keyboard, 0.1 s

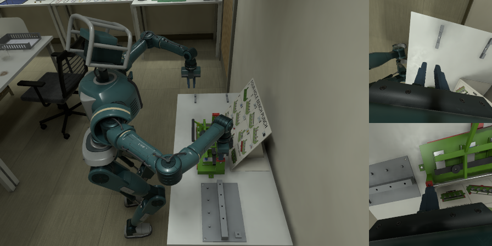R 130 889 742, 0 100 1, 2 -1 100, 0. L 7 856 1278, 0 100 0, 100 0 -3, 20. Base. Camera 1007, -3 67 74, 100 4 0

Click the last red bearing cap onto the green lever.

R> f3
